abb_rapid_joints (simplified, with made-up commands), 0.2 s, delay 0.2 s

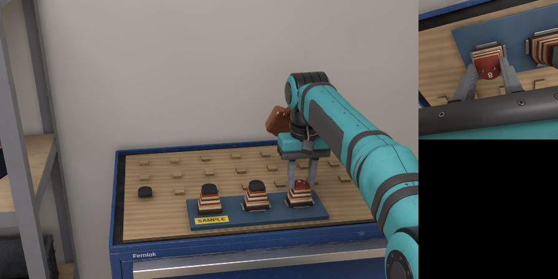R joints -24 -10 101 0 89 1, 513 197 81, 0 0 -100, -39 92 0, 36. Base. Camera -551 118 705, 86 24 -44, 27 -96 -1
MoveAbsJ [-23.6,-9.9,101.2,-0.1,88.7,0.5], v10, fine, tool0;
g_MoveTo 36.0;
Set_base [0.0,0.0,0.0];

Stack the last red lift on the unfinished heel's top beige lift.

MoveAbsJ [-23.5,-9.8,101.2,-0.1,88.7,0.4], v10, fine, tool0;
g_MoveTo 47.0;
Set_base [0.0,0.1,0.0];
